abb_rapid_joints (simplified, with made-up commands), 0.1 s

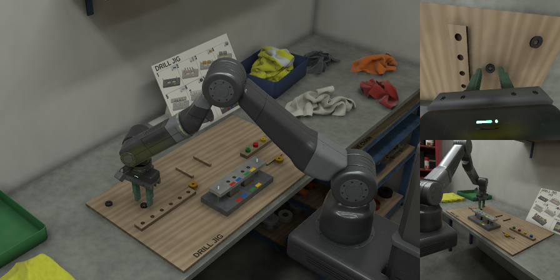R joints -32 61 64 0 55 -69, 619 269 39, 0 0 -100, 98 18 0, 38. Torso joints 481. Base. Camera -458 1136 1163, 56 -62 -55, -74 -68 0
MoveAbsJ [-31.7,61.1,64.3,0.0,54.8,-68.8], v10, fine, tool0;
g_MoveTo 37.6;
Set_torso [481.0];
Set_base [0.0,0.0,0.0];

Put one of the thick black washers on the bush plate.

MoveAbsJ [-31.7,62.2,64.3,0.0,53.5,-68.8], v100, fine, tool0;
Set_base [0.0,0.1,0.0];
